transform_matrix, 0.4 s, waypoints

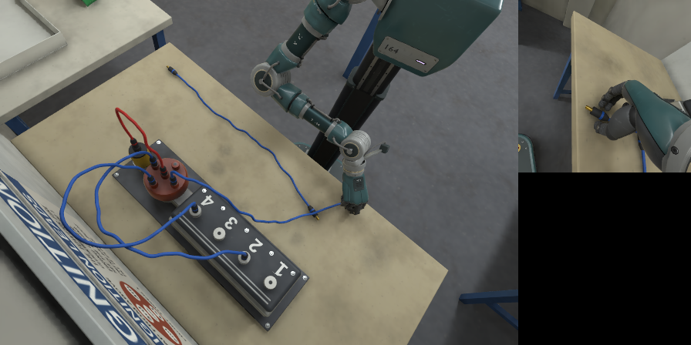R 322 111 20, -1 1 -100, 72 69 0, 29, tips 15 25 125, 24 68 125, 6 69 125, -10 40 66, -22 39 59. Base. Camera 806 -97 930, -42 -10 -90, -45 88 12
matrix: -0.693 0.721 -0.006 0.322 0.721 0.693 0.012 0.111 0.012 0.004 -1.000 0.020; gripper: 0.029; thumb: 0.015 0.025 0.125; index: 0.024 0.068 0.125; middle: 0.006 0.069 0.125; ring: -0.010 0.040 0.066; little: -0.022 0.039 0.059
base: 0.000 0.000 0.000

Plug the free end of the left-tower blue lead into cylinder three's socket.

matrix: -0.693 0.721 -0.006 0.320 0.720 0.693 0.013 0.110 0.013 0.004 -1.000 0.010; thumb: 0.015 0.024 0.125; little: -0.021 0.039 0.059
